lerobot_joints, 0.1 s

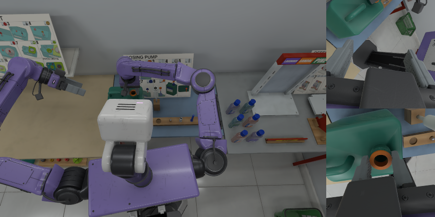R joints 110 12 74 82 -39 -98 104, 506 14 262, 1 0 -100, -15 -99 0, 39. L joints 146 60 40 94 12 -98 -4, 469 230 411, -14 -73 -67, -75 -36 55, 94. Torso joints 799. Base. Camera -22 -57 1096, 43 -8 -90, -18 -98 0
{"right_j1.pos": 110.4, "right_j2.pos": 11.8, "right_j3.pos": 73.9, "right_j4.pos": 82.1, "right_j5.pos": -38.7, "right_j6.pos": -98.2, "right_j7.pos": 104.4, "right_grip.pos": 42, "left_j1.pos": 146.1, "left_j2.pos": 59.6, "left_j3.pos": 40.0, "left_j4.pos": 94.2, "left_j5.pos": 11.9, "left_j6.pos": -97.5, "left_j7.pos": -4.1, "left_grip.pos": 100, "t1.pos": 799.0, "forward.pos": 0.0, "left.pos": 0.0, "turn_left.pos": 0.0}

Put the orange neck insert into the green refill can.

{"right_j1.pos": 110.3, "right_j2.pos": 11.8, "right_j3.pos": 73.8, "right_j4.pos": 82.1, "right_j5.pos": -38.8, "right_j6.pos": -98.1, "right_j7.pos": 104.3, "right_grip.pos": 52, "left_j1.pos": 146.1, "left_j2.pos": 59.6, "left_j3.pos": 40.0, "left_j4.pos": 94.2, "left_j5.pos": 11.9, "left_j6.pos": -97.6, "left_j7.pos": -4.1, "left_grip.pos": 100, "t1.pos": 798.9, "forward.pos": 0.0, "left.pos": 0.0, "turn_left.pos": 0.0}
